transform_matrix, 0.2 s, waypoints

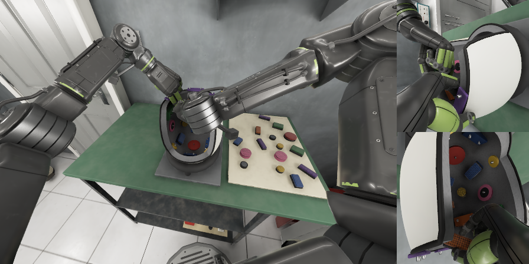R 517 -116 269, 92 -38 5, 26 52 -82, 12, tips 15 28 124, 15 64 125, 7 45 63, -11 43 56, -22 42 51. L 585 -50 256, 50 -37 -79, 80 54 25, 16, tips 20 -32 124, 32 -63 125, 11 -63 124, -10 -43 55, -22 -42 51. Base. Camera 105 -22 509, 71 -18 -68, -24 -97 0
right matrix: -0.291 0.256 0.922 0.517 -0.765 0.516 -0.385 -0.116 -0.575 -0.817 0.046 0.269; gripper: 0.012; thumb: 0.015 0.028 0.124; index: 0.015 0.064 0.125; middle: 0.007 0.045 0.063; ring: -0.011 0.043 0.056; little: -0.022 0.042 0.051
left matrix: -0.332 0.803 0.495 0.585 0.755 0.541 -0.370 -0.050 -0.565 0.251 -0.786 0.256; gripper: 0.016; thumb: 0.020 -0.032 0.124; index: 0.032 -0.063 0.125; middle: 0.011 -0.063 0.124; ring: -0.010 -0.043 0.055; little: -0.022 -0.042 0.051
base: 0.000 0.000 0.000

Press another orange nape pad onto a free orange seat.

right matrix: -0.275 0.162 0.948 0.526 -0.904 0.292 -0.312 -0.107 -0.327 -0.943 0.067 0.243; gripper: 0.000; thumb: 0.017 0.044 0.120; index: 0.018 0.050 0.121; little: -0.021 0.042 0.051
left matrix: -0.327 0.809 0.488 0.583 0.764 0.530 -0.367 -0.050 -0.556 0.252 -0.792 0.253; gripper: 0.001; thumb: 0.027 -0.084 0.088; index: 0.020 -0.037 0.113; middle: 0.005 -0.043 0.114; little: -0.021 -0.041 0.052
